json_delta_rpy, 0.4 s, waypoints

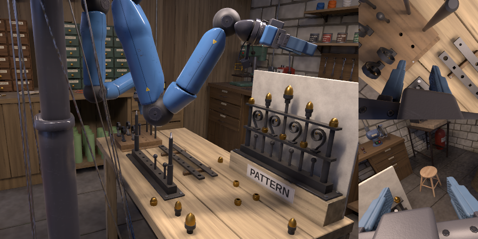R 491 -495 578, 79 -54 -29, -57 -82 0, 94. L 370 402 211, 20 15 -97, 59 -81 0, 42. Base. Camera -166 -1034 573, 45 86 -25, 89 -45 3

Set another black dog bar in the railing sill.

{"right": {"position": {"x": -0.1, "y": 0.1, "z": 0.1}}, "left": {"position": {"x": 10.1, "y": 134.2, "z": -54.1}, "rotation": {"roll": 2.7, "pitch": -3.5, "yaw": 23.8}}, "base": {"forward": 0.0, "left": -0.1, "turn_left": 0.0}}
